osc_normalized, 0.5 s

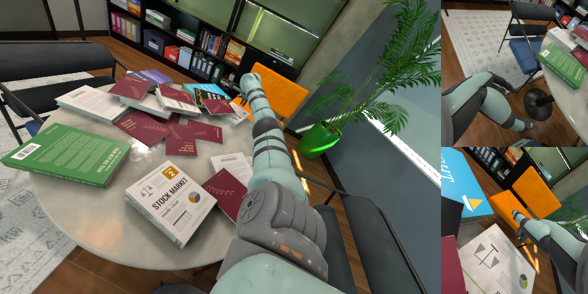R 413 -861 770, -1 -4 -100, 5 -100 4, 0, tips 54 81 67, 19 68 88, 4 70 93. L 481 92 832, -39 -74 -55, -86 8 50, 41, tips 13 -3 104, 13 -76 105, 5 -36 62. Base. Head -61 33. Camera 242 -80 1151, 15 -74 -66, -81 -48 35

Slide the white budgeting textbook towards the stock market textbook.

[-0.038, 0.171, -0.094, 0.000, 0.000, 0.000, 1.00, 0.000, 0.000, 0.000, 0.000, 0.000, 0.000, 0.000, 0.000, 0.000, 0.000, 0.000, 0.000, 0.000, 0.000, 0.000, -0.01, 0.000, 0.000, 0.000, 0.000, 0.000, 0.000, 0.000, 0.000, 0.000, 0.000, 0.000, 0.000, 0.000, 0.000]
